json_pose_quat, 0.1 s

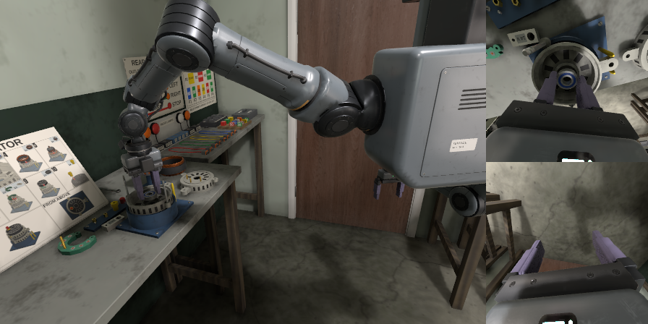R 480 -203 645, 0 0 -100, 0 100 0, 94. L 157 732 930, 0 1 -100, 58 -81 0, 39. Base. Camera -547 474 1288, 92 -3 -38, -6 -100 -7
{"right": {"position": [0.480, -0.203, 0.645], "rotation": [0.000, 0.000, -1.000, 0.000], "gripper": 0.094}, "left": {"position": [0.157, 0.732, 0.930], "rotation": [0.003, -0.952, -0.307, -0.001], "gripper": 0.039}, "base": [0.000, 0.000, 0.000]}

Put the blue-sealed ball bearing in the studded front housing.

{"left": {"position": [0.157, 0.732, 0.927], "gripper": 0.029}}
